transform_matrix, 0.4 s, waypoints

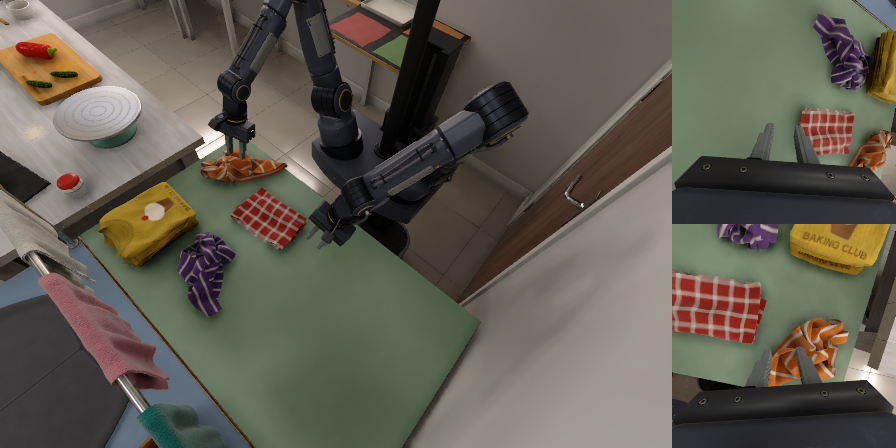R 396 -315 956, 22 1 -97, 30 -95 6, 34. L 457 93 963, 30 -30 -90, 10 -93 34, 29. Base. Camera 773 366 1747, -43 -29 -86, -65 75 7
right matrix: 0.927 0.303 0.222 0.396 0.308 -0.951 0.012 -0.315 0.215 0.057 -0.975 0.956; gripper: 0.034
left matrix: 0.948 0.098 0.303 0.457 0.193 -0.934 -0.301 0.093 0.253 0.343 -0.904 0.963; gripper: 0.029
base: 0.000 0.000 0.000

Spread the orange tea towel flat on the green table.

right matrix: 0.968 0.172 0.180 0.399 0.175 -0.985 0.001 -0.325 0.177 0.031 -0.984 0.962
left matrix: 0.962 -0.045 0.270 0.468 0.048 -0.944 -0.328 0.108 0.269 0.328 -0.906 0.971
base: 0.000 0.001 0.000
